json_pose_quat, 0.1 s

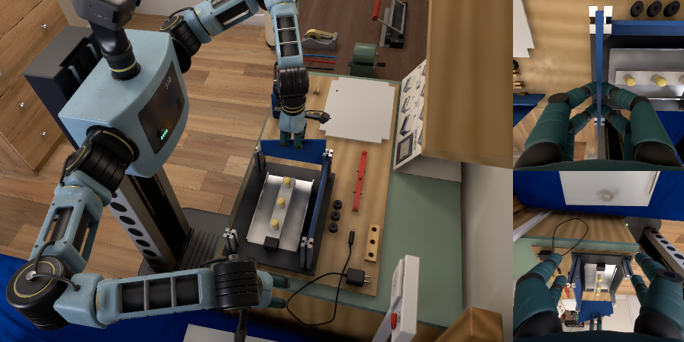R 441 -347 1006, -3 32 -95, -100 -9 0, 100, tips 18 -58 131, 19 58 131, -19 58 131, -19 -58 131. L 421 93 962, -1 2 -100, -1 -100 -2, 0, tips 19 8 130, 19 -6 131, -19 -6 130, -19 8 130. Base. Camera 588 -615 1793, -23 56 -79, 96 27 -9
{"right": {"position": [0.441, -0.347, 1.006], "rotation": [0.110, -0.728, 0.665, 0.121], "gripper": 0.100, "thumb": [0.018, -0.058, 0.131], "index": [0.019, 0.058, 0.131], "middle": [-0.019, 0.058, 0.131], "ring": [-0.019, -0.058, 0.131]}, "left": {"position": [0.421, 0.093, 0.962], "rotation": [0.011, -1.000, 0.004, 0.004], "gripper": 0.000, "thumb": [0.019, 0.008, 0.130], "index": [0.019, -0.006, 0.131], "middle": [-0.019, -0.006, 0.130], "ring": [-0.019, 0.008, 0.130]}, "base": [0.000, 0.000, 0.000]}

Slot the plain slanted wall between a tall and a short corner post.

{"right": {"gripper": 0.099, "thumb": [0.019, -0.058, 0.131]}, "left": {"position": [0.421, 0.093, 0.958], "thumb": [0.019, -0.017, 0.114], "index": [0.019, 0.032, 0.099], "middle": [-0.019, 0.030, 0.102], "ring": [-0.019, -0.028, 0.102]}}
